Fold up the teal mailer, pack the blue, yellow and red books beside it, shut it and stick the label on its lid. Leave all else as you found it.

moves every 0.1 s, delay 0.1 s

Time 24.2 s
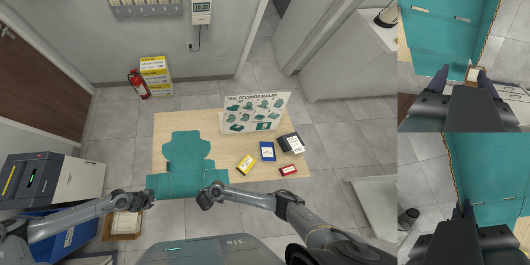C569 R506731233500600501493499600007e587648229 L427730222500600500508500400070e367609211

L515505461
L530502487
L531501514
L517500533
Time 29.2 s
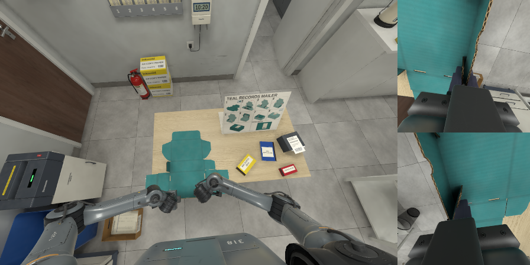C569 R503726238500600500493500600000e582650227 L463731230500600501508501400014e389632221

R502499500
R514498521
R526498537
R537500539500500502500
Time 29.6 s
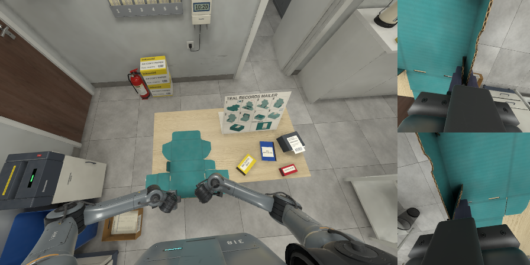C569 R509726245500600500493500600000e585649228 L463731230500600501508501400014e389632221

R540501535500500505500
R537503536499500511500
R530504541498500518500
R527505545499500521500
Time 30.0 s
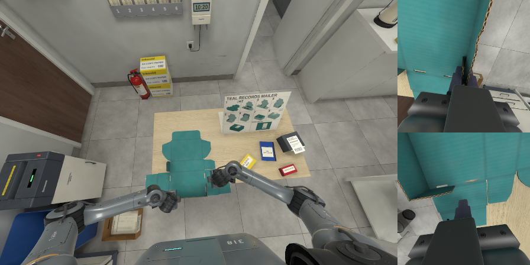C569 R524727261484599498493501600000e604639234 L463731230500600501508501400014e389632221

R525505545499500522500
R524504545499500523500
R522505541499500521500 L500495499
R513514522499500513500 L500475499
